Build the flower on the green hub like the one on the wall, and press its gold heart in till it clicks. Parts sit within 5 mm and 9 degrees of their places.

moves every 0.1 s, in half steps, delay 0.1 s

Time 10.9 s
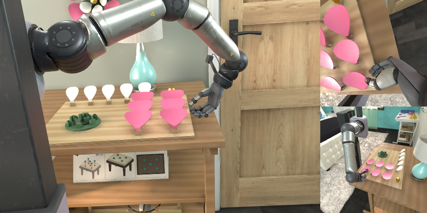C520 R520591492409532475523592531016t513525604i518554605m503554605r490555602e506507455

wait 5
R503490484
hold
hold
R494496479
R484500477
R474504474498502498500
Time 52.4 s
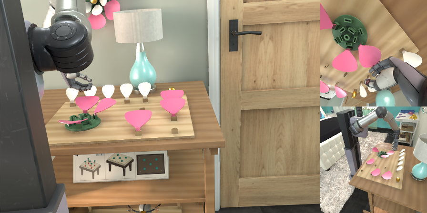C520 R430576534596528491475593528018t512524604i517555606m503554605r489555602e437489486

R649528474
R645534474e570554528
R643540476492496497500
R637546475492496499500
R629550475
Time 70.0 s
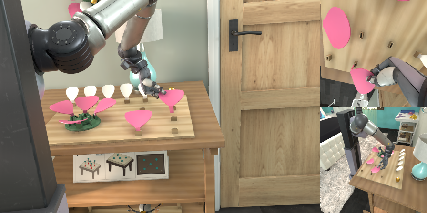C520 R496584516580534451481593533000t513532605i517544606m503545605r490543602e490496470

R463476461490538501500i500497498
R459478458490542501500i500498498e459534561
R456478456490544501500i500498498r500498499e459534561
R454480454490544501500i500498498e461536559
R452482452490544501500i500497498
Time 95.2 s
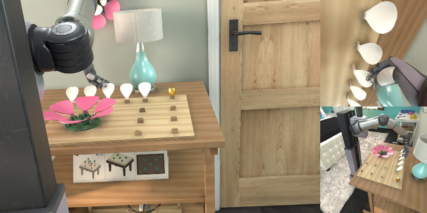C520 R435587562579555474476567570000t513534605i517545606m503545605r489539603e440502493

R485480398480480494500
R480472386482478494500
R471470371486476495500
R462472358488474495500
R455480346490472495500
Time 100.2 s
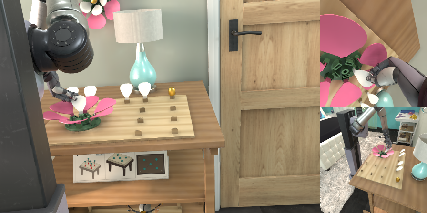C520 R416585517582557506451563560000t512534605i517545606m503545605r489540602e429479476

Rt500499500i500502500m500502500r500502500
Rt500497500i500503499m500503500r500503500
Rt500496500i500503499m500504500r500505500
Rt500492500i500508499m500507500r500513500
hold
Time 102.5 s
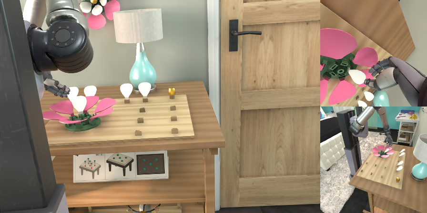C520 R410578518582557505452563561018t512524605i517555606m504555605r489555602e429476474

R565490566494516496500
R582502577492518495500e552576577
R589512582490518495500e549590582
R594524578489516493500e543602586
R594532574487514493500
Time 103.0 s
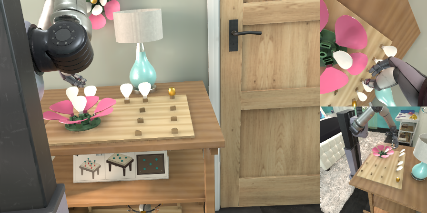C520 R425575538582556491462565566018t512524605i517555606m504555605r489555602e441481480

R591542564485512493500
R584554551483512493500
R572564532481510492500
R559570511479506492500
R541572487476502494500
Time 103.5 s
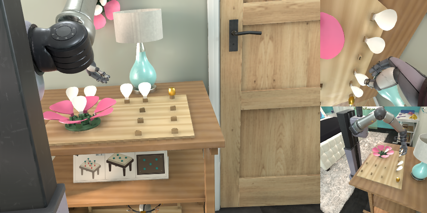C520 R442579559581555478473567569018t512524605i517555606m504555605r489555602e446493489

R527574466476498494500
R511574445
R500568432
R490558423478488494500
hold
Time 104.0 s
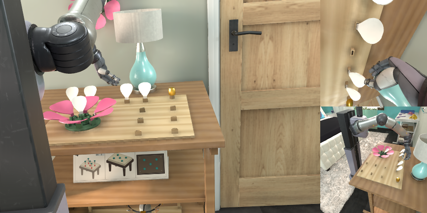C520 R448585565580555474476567570018t512524605i517555606m504555605r489555602e447501493

R485544418
hold
R485542418476488496500
hold
hold
R491546415
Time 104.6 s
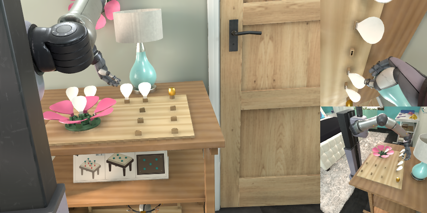C520 R448585565579555474476567570018t512524605i517555606m504555605r489555602e447501493

R499552412
R510558408478488496500
R516562409478490496500
R514560411e500582526
R505556412
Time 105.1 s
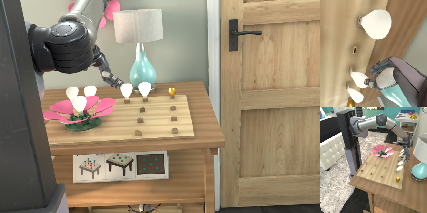C520 R452588564579555474476567570018t512524605i517555606m504555605r489555602e449501493

R497550415
hold
hold
Rt500506500i500494500m500495500r500497500
Rt500507500i500493500r500496500
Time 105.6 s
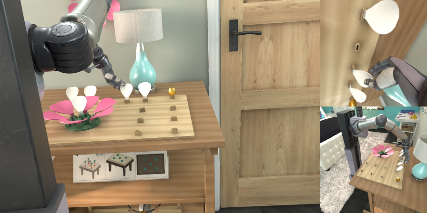C520 R454589563579555474477567570016t512525605i517554606m504554605r489554602e451502493

Rt500507500i500493500m500495500r500496500
Rt500506500i500493500m500494500r500496500
Rt500506500i500493500m500495500r500496500
Rt500501499m500494500r500496500
Rt500505498m500499499r500492500
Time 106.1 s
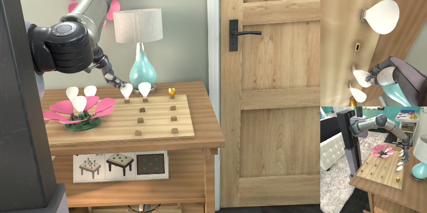C520 R454589563579555474477567570001t512532606i518545606m504546606r489548602e451502493

R481534420t501510497i500494498m500499499r500491500
R481522422t501513496i500493498
R483508422t501511496m500499499
R483498422478492496500i499492497m500498499
R481496416478498496500t501509497
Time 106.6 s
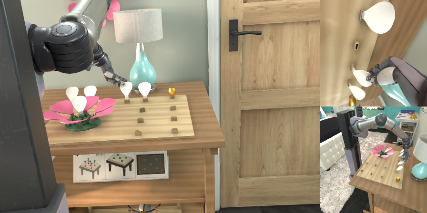C520 R454586563579555473477567570000t512533605i519544606m504546605r489539602e452499492

R479500412478506494500
R480502406478514494500
R480506402479522492500
R481506396479528492500
R481506390477532492500
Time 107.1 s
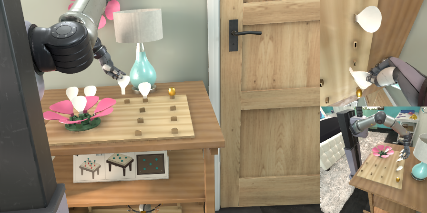C520 R453579559573555460491566574000t512533605i518544606m504546605r489539602e451496491

R482506384477534492500e473564530
R482506380477536492500
R482508378479538492500
R482508376479538492500
R483510374479538492500
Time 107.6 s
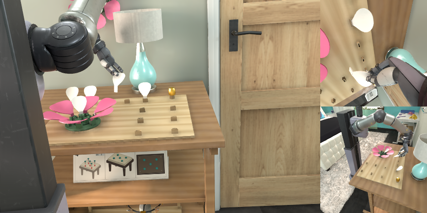C520 R451574551557556440514566574000t512533605i518544606m504546605r489539602e452494489

R485512374479538492500
R487512374479540492500e484552529
R487514372479540492500e488552529
R487514372481540492500e490548527
R487516372481540492500e488546527
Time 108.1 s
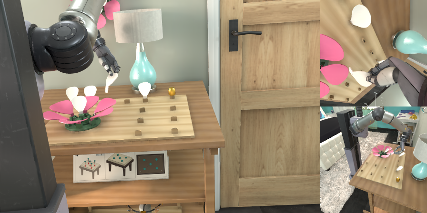C520 R448571540532556424539566565000t512533605i518544606m504546605r489539602e454490487

R487516374481542492500t502509497m500496498e490544527
R488516377481542492500e492542527
R488516379483542493500e494540528
R488516379483542493500
R488516381484542495500
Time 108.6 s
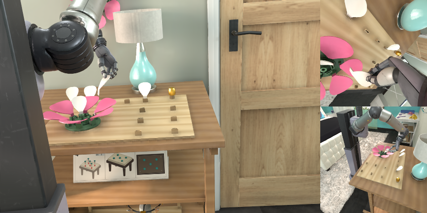C520 R445569527501557418562564545000t512533605i518544606m503546605r489539602e459485482

R490516385484544495500
R490518387486544495500
R491518391486544495500
R491520393488544495500e504534526
R491520397488544495500e506534527
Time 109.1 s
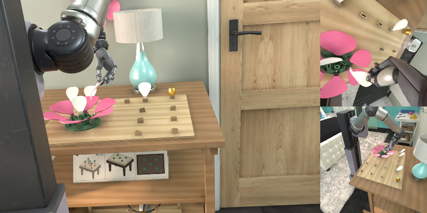C520 R443570516476557422573564524000t512533605i518544606m503546605r489539602e463482478

R490520401488546495500e508534527
R490522405490546497500
R491524411490544497500
R493524417490542497500
R494524425490538497500
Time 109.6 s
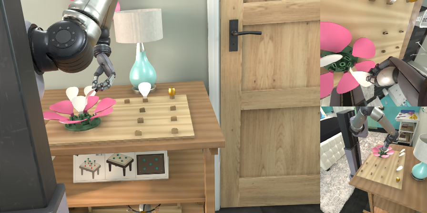C520 R440574505449557436577563495000t512533605i518544606m503546605r489539602e471479472

R494524433492532497500
R495526441492524497500
R496524450492516497500
R496522455492510497500
R497518462
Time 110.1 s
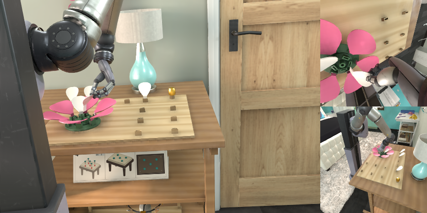C520 R439577501438558447575563480000t512533605i518544606m503546605r489539602e473479470

R497512464494500499500
hold
hold
hold
R497502468486498495500
R497502468481500488500
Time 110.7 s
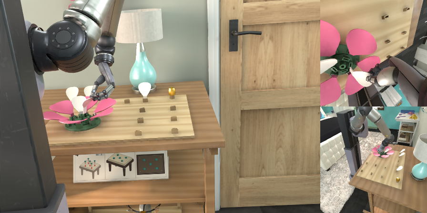C520 R439579500437558449575563478000t512533605i518544606m503546605r489539602e473480471

R495504465475500484500
R495506465473500484500e456556575
R495512463
R497518464
R499520462488498497500
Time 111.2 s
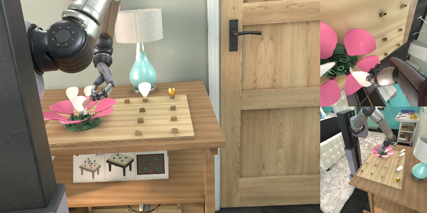C520 R439579501440558444579554470000t512533605i518544606m503546605r489539602e469482475

R499518462
R499516462
R499514462
R499512464
R497512464
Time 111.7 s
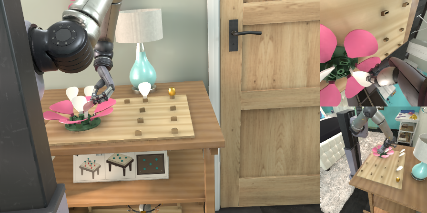C520 R439582501440557444579553469000t512533605i518544606m503546605r489539602e468483477

R495514463
R495516461
R493518463
R493516463
R495512463
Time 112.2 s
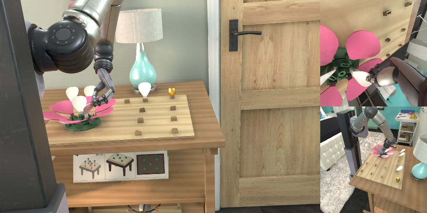C520 R438585501440557444579553469000t512533605i518544606m503546605r489539602e467485479

hold
hold
hold
hold
hold
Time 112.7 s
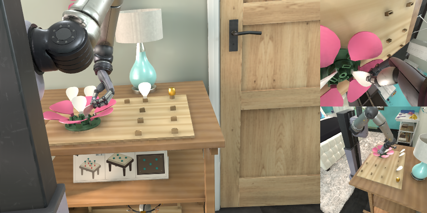C520 R438586501440557444579553469000t512533605i518544606m503546605r489539602e467485479

Rt502507498i499495498m500498499
Rt501502499i500498499m500499499
Rt500499500i500501500m500501500r500501500
Rt500498500i500502500m500502500r500503500
Rt500497500i500503500m500504500r500504500
Rt500496500i500504500m500505500r500505500
Rt500493500i500509500m500507500r500514501
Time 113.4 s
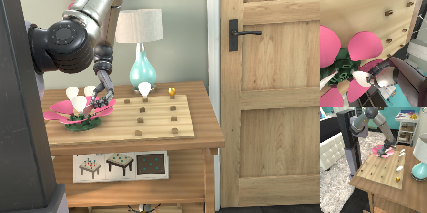C520 R438586501440557444579553469006t512529605i518547606m503550605r489543602e467485479

Rr500512500
hold
hold
Rt501500500
R497502462
R495502461
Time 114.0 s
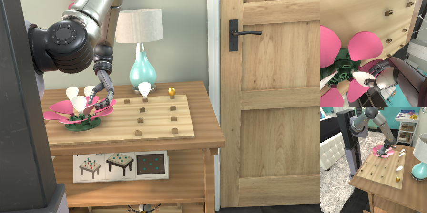C520 R438586501440557444579553469018t513524605i518555606m503555605r489555602e467485479

hold
R495500463
R503494466
R510488473
R520480480
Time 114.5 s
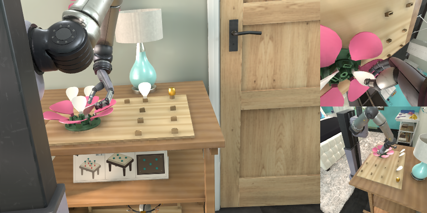C520 R438585502440557444579553469018t513524605i518555606m503555605r489555602e467485479

R523476484
R521468486494494501500
R513464483498490502500
R503462488508486505500
R496464498515482507500
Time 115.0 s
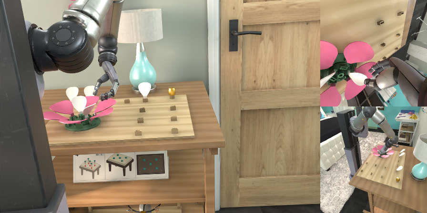C520 R442578508441559446579555473018t513524605i518555606m503555605r489555602e469482475

R489470509523478512500e492526527
R486476521529476514500
R483484531533474519500
R481490537535474519500
R478498542534474521500
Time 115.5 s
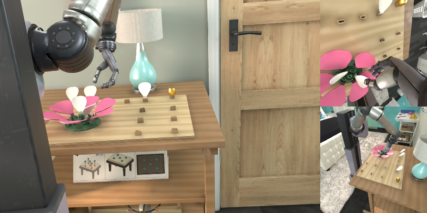C520 R441571521440566455574567500018t513524605i518555606m503555605r489555602e472479471

R474506544532474521500
R472514544532472523500
R470520544530472525500
R468526541530472527500
R467532537528472528500
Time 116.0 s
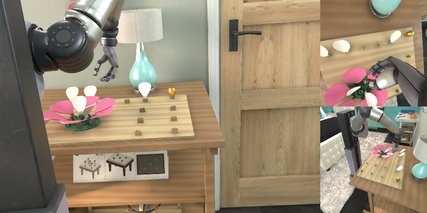C520 R437571540435568465560574530018t513524605i518555606m503555605r489555602e475484473

R463540533528470528500
R460548527528470530500
R454556516524468530500
R451564506521468532500
R449568490516470529500
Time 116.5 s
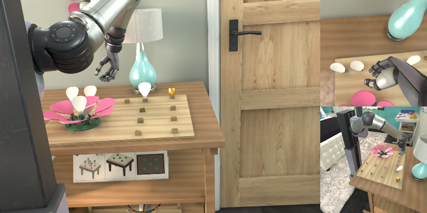C520 R434576557427562472539572557018t513524605i518555606m503555605r489555602e480496480

R448570476512472527500
R445566459504474522500
R446562447499476516500
R445554435493480511500
R446546427
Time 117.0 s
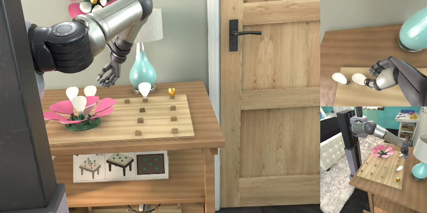C520 R432583565421555474525568569018t513524605i518555606m503555605r489555602e483508483

R446538421488482505500
hold
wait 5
R449526417
hold
hold
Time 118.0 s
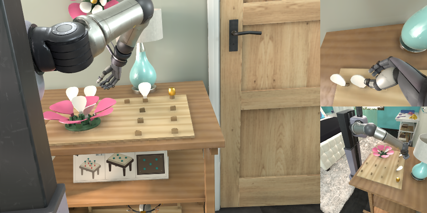C520 R432585565420555475524567570018t513524605i518555606m503555605r489555602e483509484

hold
hold
R443530417
R435536414486484501500
R427542412
R423544411
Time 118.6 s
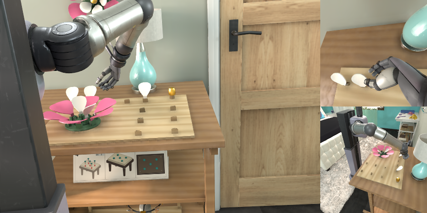C520 R430586564420555475524567570018t513524605i518555606m503555605r489555602e483509484

R427542414
R433538416
R443532419
hold
hold
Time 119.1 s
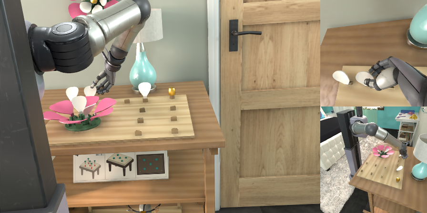C520 R426589562420555475524567570018t513524605i518555606m503555605r489555602e481509485

Rt500505499i499494499m500496500r500497500
Rt500506499i499493499r500496500
Rt500505500i500494500m500495500r500496500
Rt500504500i500496500m500495500r500496500
R456522424t500503500i500495500m500495500r500496500
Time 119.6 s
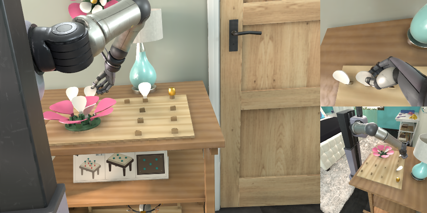C520 R425590562420555475524567570006t513530604i518548605m503549605r489550602e481509485

Rt500504500i500495500m500495500r500496500
Rt500504500i500495500m500495500r500495500
Rt500501500i500498500m501500500r500493500
Rt500505498i500497498m500500499
Rt501509496i499495497m500499498
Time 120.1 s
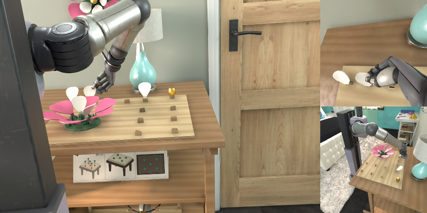C520 R425589562420555475524567570001t513531605i518543606m504545605r489542602e481509485

R456522422i500497498
R456514422t501512496i500496498m500497499r500497500e457548536
R456504422t501511497m500497500e459544535
R456490424m500498500r501498499e459536533
R456478422486482499500
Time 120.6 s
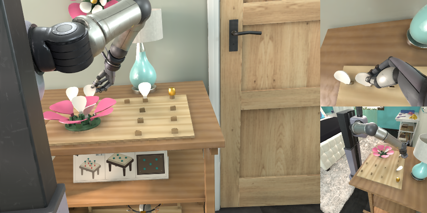C520 R425588562420555475524567570000t513531605i518542605m503544605r489540603e481509485

R453468416486474499500
R448464407486464499500
R443468397486452501500
R441472391486446501500r500499500
R440478382488440501500
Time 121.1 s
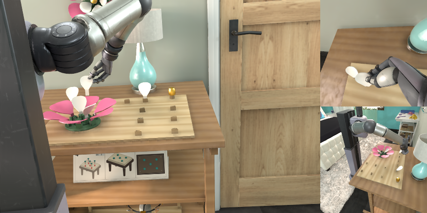C520 R423576559425555465515567573000t513531605i518542605m503544605r490540602e482504482

R440482379488434501500
R441486373488430499500
R443488369488430499500
R445492367488430499500
R449494365488430501500e448540550
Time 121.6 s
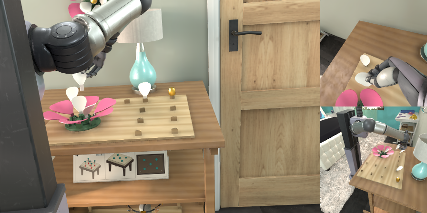C520 R419568548441556442490566575000t513531605i518542605m503544605r489540602e482502481

R453496366488428501500
R459500366488428499500
R461500366488430499500
R463502366490430499500
R467502369490430499500
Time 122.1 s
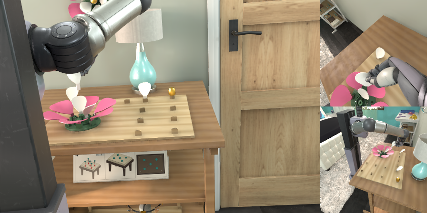C520 R416564536465556425463565566000t513531605i518542605m503544605r489540602e482502481

R471504371490430499500
R475506373490430499500
R478506376490430499500
R482508378490432499500
R486508380492432499500
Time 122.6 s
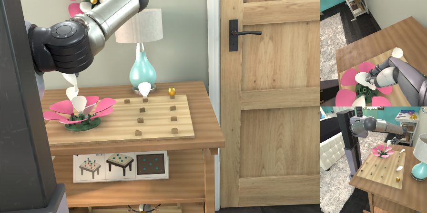C520 R415563523494557418441564549000t513531605i518542605m503544605r489540602e480501482

R488510383492432499500e442532547
R490510387492432499500t502511497i499498499m500498499
R491512393492434497500
R493512397492434497500
R496514401492436497500
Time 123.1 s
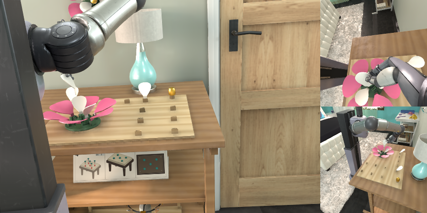C520 R414563511523557421427564524000t513531605i517542605m503544605r490539602e478500484

R498514403492436499500
R500516408494436499500
R499516414494436499500
R501518418494436499500
R502520424494438499500
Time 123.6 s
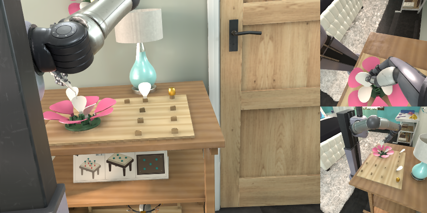C520 R415564502549557435422563496000t513532605i517542605m503544605r490539602e473499486

R502522428494438499500e440536541
R504522434494440499500
R503524438496440500500
R503526444496440500500
R500526450496440500500
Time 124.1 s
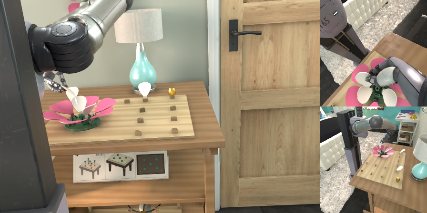C520 R415568495569558456428562468000t513532605i517543605m503544605r490539602e467500489

R500528454496442500500
R499530460496444500500
R499532466498446500500
R500532472498452500500
R500530478498458500500e454544526
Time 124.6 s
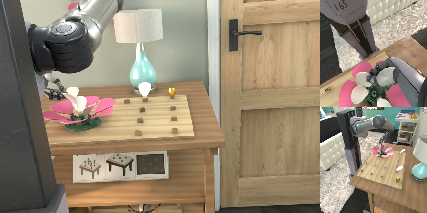C520 R415574493579558482443561445000t513532605i517543606m503544605r490539602e459502492

R500528480498466500500
R500526482498474500500
R499522484498482500500
R499518484498488500500
hold
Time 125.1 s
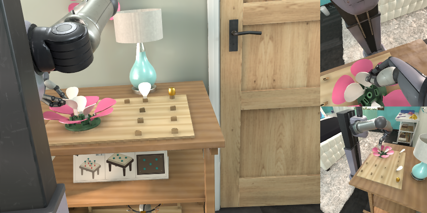C520 R415578492581558494452561437000t513532605i517543606m503544605r490539602e456504493

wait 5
R501502486
hold
hold
R501508488502498498500
R499514488504500498500
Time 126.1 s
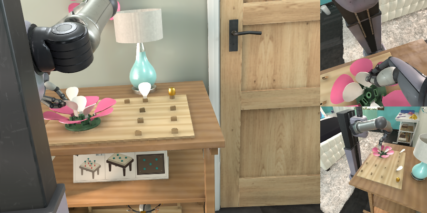C520 R415579493581558494452561437000t513532605i517543606m503544605r490539602e456505494

R499518488504500498500
R499518486
R499514486t501511496m501497499r500501500
R499512486
R499512484
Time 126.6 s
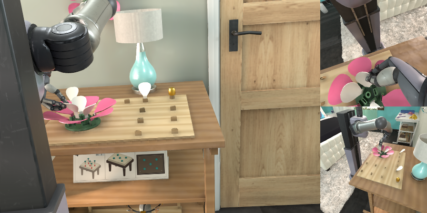C520 R415582493581558494451562439000t513532605i517543606m503544605r490540602e455505494

R501514484m500497498r500499500
R501514486
R503516486
R503516488
R503516488
